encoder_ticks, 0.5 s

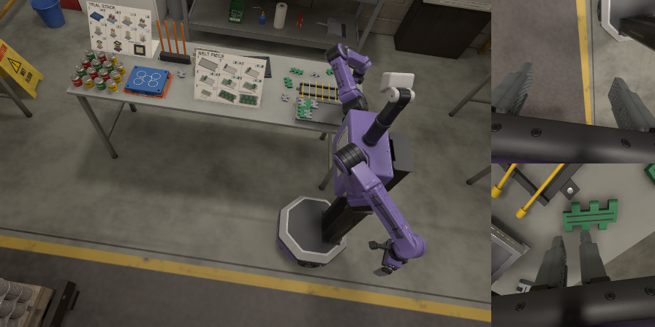R joints 128 54 -89 99 88 -66 86, -33 -679 99, 0 0 -100, -56 -83 0, 20. L joints 148 -8 -123 136 48 -84 53, -8 473 355, 0 0 -100, -29 -96 0, 94. Torso joints 829. Base. Camera 552 822 1525, 1 -51 -86, -99 -13 7
3504,2658,1032,3169,3048,1293,3029,20,3734,1957,649,3591,2591,1095,2653,94,829,0,0,2048

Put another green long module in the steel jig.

3502,2728,1055,3112,3047,1326,3075,20,3734,1957,648,3592,2591,1096,2652,94,829,0,0,2048
